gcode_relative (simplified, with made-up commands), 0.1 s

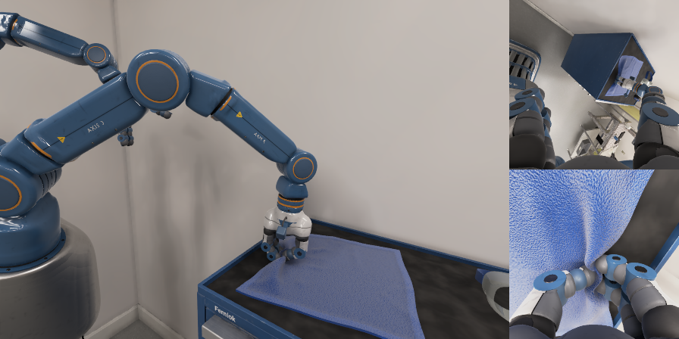R 398 -551 983, -2 8 -100, -25 97 8, 0, tips 0 -10 110, 16 11 113, -15 12 113. L 339 -116 1262, 22 -52 -82, 50 -66 56, 115, tips 0 72 116, 15 -71 117, -15 -71 117. Camera -103 -807 1305, 81 55 -21, 57 -82 2

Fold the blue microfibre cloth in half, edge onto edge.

T1 G91 G1 X1.9 Y-6.0 Z7.7 A3.3 B0.9 C0.0 S0.0
T1 M100 (thumb) 0.0 1.9 -0.1
T1 M100 (index) -0.9 -1.2 -0.5
